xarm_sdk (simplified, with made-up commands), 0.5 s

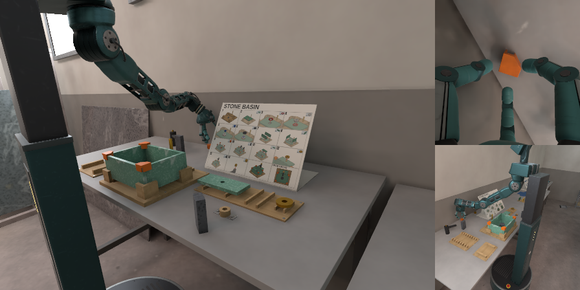R 637 173 58, 13 -8 -99, -67 73 -15, 48, tips 0 -32 152, 28 16 152, -28 16 152. Base. Camera -208 -868 383, 63 73 -26, 74 -66 -7
arm.set_servo_cartesian([636.5, 173.3, 57.6, -171.5, 2.3, -137.4])
arm.set_gripper_position(274)
arm.move_thumb(0.0, -32.2, 152.0)
arm.move_index(27.8, 16.1, 152.4)
arm.move_middle(-27.8, 16.0, 152.3)
base.move(0.0, 0.0, 0.0)

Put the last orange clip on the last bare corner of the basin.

arm.set_servo_cartesian([636.7, 173.4, 48.8, -171.5, 2.3, -137.4])
arm.set_gripper_position(272)
arm.move_index(28.0, 16.0, 152.3)
arm.move_middle(-27.1, 15.6, 152.2)
base.move(0.2, 0.0, 0.0)
